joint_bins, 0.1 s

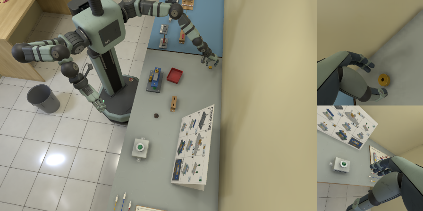R joints 164 57 43 105 71 -14 -47, 478 -343 386, 0 0 -100, 100 0 0, 81, tips 13 -10 103, 18 89 104, 3 90 105, -11 90 102. L joints 102 33 18 60 29 0 -2, 606 489 41, -1 0 -100, -69 -72 0, 48, tips 13 -9 105, 20 -69 106, 5 -70 105, -8 -34 56. Torso joints 755. Base. Camera 1016 -447 1241, -33 31 -89, 70 71 -1

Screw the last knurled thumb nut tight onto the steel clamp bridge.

128 128 128 128 128 128 128 255 128 128 128 128 128 128 128 128 128 128 128 128 127 128 128 127 128 128 128 134 128 125 128 128 131 128 128 130 128 128 128 128 128 128 128 128
